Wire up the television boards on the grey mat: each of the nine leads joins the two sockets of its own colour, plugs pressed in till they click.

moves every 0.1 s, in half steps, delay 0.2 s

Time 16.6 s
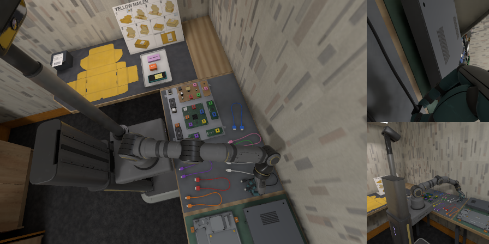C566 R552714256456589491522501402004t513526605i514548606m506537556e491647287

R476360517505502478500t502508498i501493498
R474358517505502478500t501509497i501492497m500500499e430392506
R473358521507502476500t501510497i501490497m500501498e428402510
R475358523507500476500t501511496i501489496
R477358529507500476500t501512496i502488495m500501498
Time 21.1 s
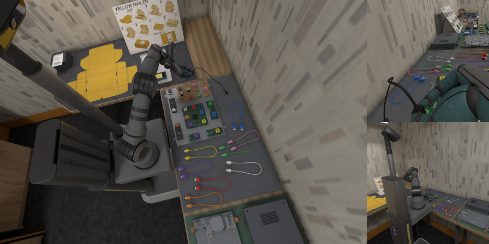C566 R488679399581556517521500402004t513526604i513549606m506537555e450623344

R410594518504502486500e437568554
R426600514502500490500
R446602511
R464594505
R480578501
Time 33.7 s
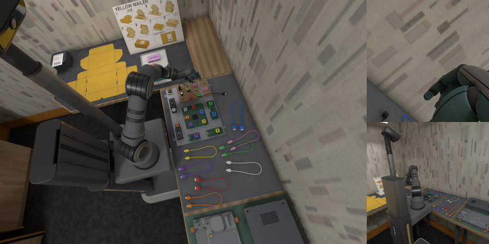C566 R496691398560580493580440503024t512513604i512565605m505536562e448617339

R558500489466460499500
R558500489466460499500
R558500489466460499500
R556500489466460501500
R556500489466462501500
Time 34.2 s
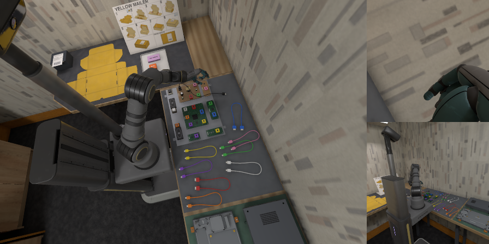C566 R507691396562578491574445538024t512513604i512565605m505536562e450613333

R556502487468462499500
R552508489468460499500
R548516489468460499500
R542528491466460499500
R536536491466462499500
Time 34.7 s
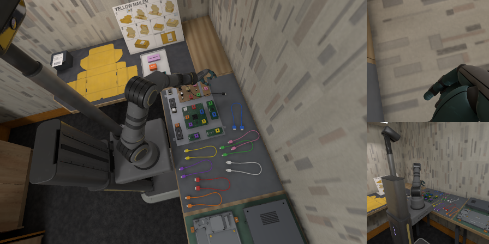C566 R518691395565575490560457568024t512513604i512565605m505536562e453610328

R532544493466462501500
R532548493466462501500
R530548493466460501500
R530548493468460499500
R528550493468462499500
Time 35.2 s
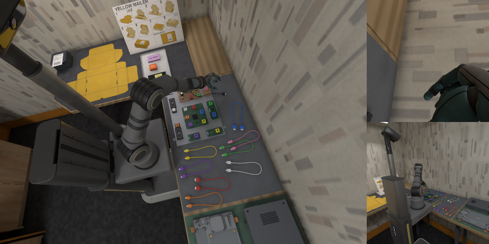C566 R525699393568573490539476589024t512513604i512565605m505536562e457612327

R526550493470464499500
R522550495474470499500
R518550494480476499500
R512542496488484500500
R506534498
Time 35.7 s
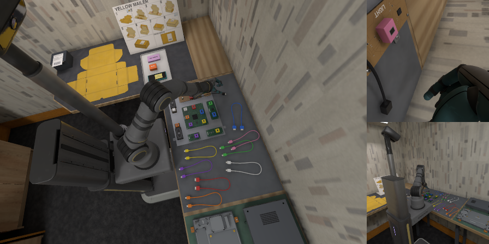C566 R531709392570571492516496599024t512513604i512565605m505536562e463617327

R504520498
hold
R502504498
hold
hold
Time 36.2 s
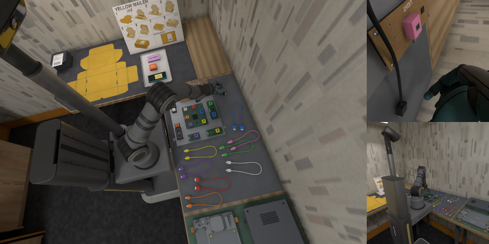C566 R532714392571570493511500599024t512513604i512565605m505536562e467620328

hold
R502518500496502502500t500505500i500495500
R506536500492504504500
R508544502i500494500
R506538500t500504500i500494500
R504524498t500504500i500494500
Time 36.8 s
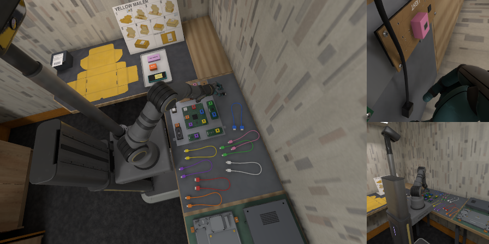C566 R532718392570571490512502599019t513517604i512561605m505536562e468622329

Ri500494500
Rt500504500i501494500
Rt500504500i501494500
Rt500504500i501493499
Rt500504500i501492499
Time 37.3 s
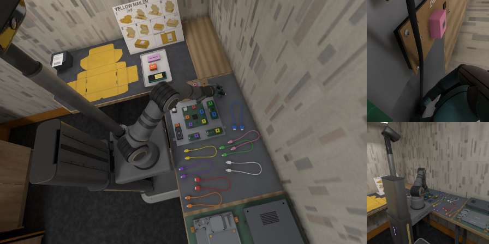C566 R533722392570571489512503599010t513522604i513554606m505536562e469625331

Rt500504500i501493500
Rt500501500i500498500
Rt500504499i501495498
Rt501509497i502491495m500500498
Rt501512496i502490495m500500497
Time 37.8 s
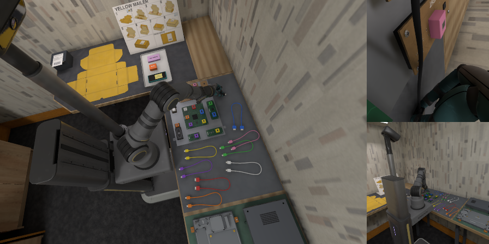C566 R533722392570571489512503599005t513524605i513548607m505536562e469625331

Rt501513496i502489494
Rt501511497m500500497
Rm500500497
R500496498
R500488498
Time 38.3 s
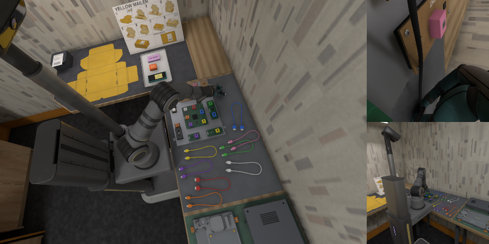C566 R533722392570571489512503599003t513526604i513548605m505536559e469625331

R500476500502502500500m500500497
R496460500506506500500t501507498i501493497
R490450500512512500500t501504499i501496499
R484442500518520500500m500501499
R478440501526528501500m500501500
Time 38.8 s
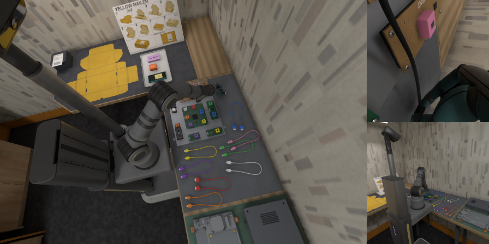C566 R532718393569571489514502599004t513526604i513548605m505537555e468623331

R474440501530532501500t500504499
R470442501534536501500
R470442501534538501500
R468442501536538501500
R468442501536538501500
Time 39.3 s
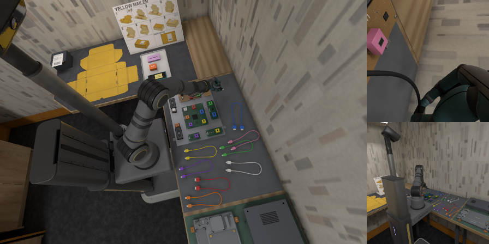C566 R528707393567574489533484593005t513526604i514549605m505537555e461617329

R468444501536538501500
R468444501536538501500
R466450501536538501500
R462456503536538501500
R456468503534538501500
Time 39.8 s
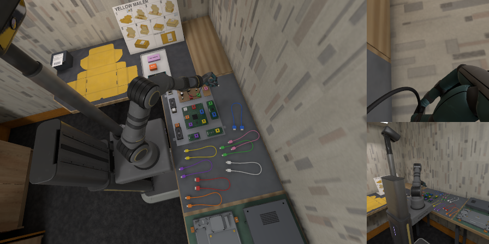C566 R521696394564577491555463575005t513526604i514549605m505537555e454612328

R448478503534538501500
R442488503534538501500
R440494502536538501500
R438498504536538501500
R438498504536538501500
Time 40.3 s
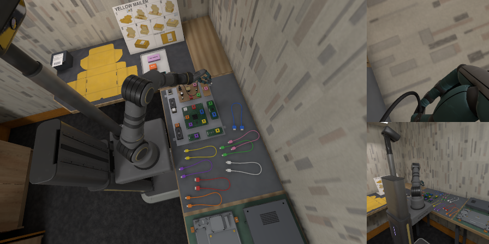C566 R511690395561579494571449547005t513526604i514549605m505537555e450610329

R436500504536538501500
R438498504536538501500
R438498504536538501500
R438500502534538501500
R436500504534538501500
